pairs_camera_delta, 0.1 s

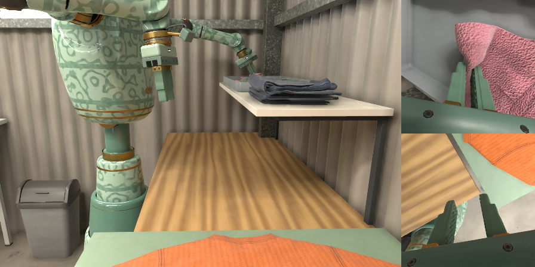R -85 -94 750, 13 97 18, -28 21 -94, 32. L 302 -324 1669, 52 83 20, -85 51 10, 9. Base. Camera 1229, 0 -97 -23

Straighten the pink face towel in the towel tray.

R: position x=+0 y=+0 z=+0 | L: position x=+17 y=+5 z=+1 rotation rx=+0.0 ry=+0.5 rz=-2.2 grip=-3 | base forward=+0 left=+0 turn_left=+0.0
